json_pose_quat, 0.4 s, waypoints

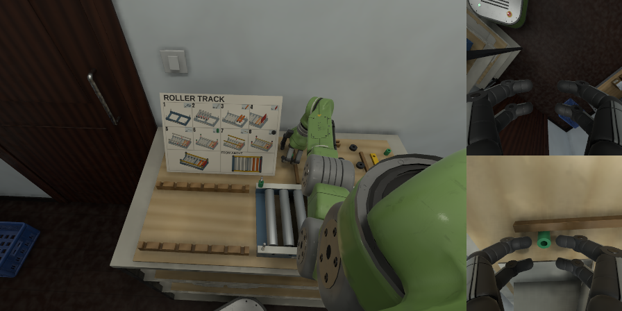R 522 -477 905, 13 22 -97, -86 51 0, 31, tips 18 -24 130, 18 23 131, -18 24 131, -18 -24 130. L 380 504 1030, 0 0 -100, -23 97 0, 32, tips 19 24 131, 18 -23 131, -18 -24 131, -18 24 130. Base. Head -26 52. Camera 97 -30 1640, 55 -27 -79, -44 -90 0
{"right": {"position": [0.522, -0.477, 0.905], "rotation": [0.113, -0.491, 0.862, 0.063], "gripper": 0.031, "thumb": [0.018, -0.024, 0.130], "index": [0.018, 0.023, 0.131], "middle": [-0.018, 0.024, 0.131], "ring": [-0.018, -0.024, 0.130]}, "left": {"position": [0.380, 0.504, 1.030], "rotation": [0.000, 0.114, -0.994, 0.000], "gripper": 0.032, "thumb": [0.019, 0.024, 0.131], "index": [0.018, -0.023, 0.131], "middle": [-0.018, -0.024, 0.131], "ring": [-0.018, 0.024, 0.130]}, "base": [0.000, 0.000, 0.000], "head": [-0.454, 0.907]}

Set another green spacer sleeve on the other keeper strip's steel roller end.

{"right": {"position": [0.522, -0.477, 0.903], "rotation": [0.113, -0.490, 0.862, 0.065], "gripper": 0.019, "thumb": [0.018, -0.019, 0.130], "index": [0.018, 0.016, 0.130], "middle": [-0.018, 0.017, 0.131], "ring": [-0.018, -0.017, 0.131]}, "left": {"rotation": [0.001, 0.120, -0.993, 0.000], "gripper": 0.033, "index": [0.018, -0.024, 0.131], "ring": [-0.018, 0.024, 0.131]}, "base": [-0.001, 0.000, -0.001], "head": [-0.451, 0.906]}
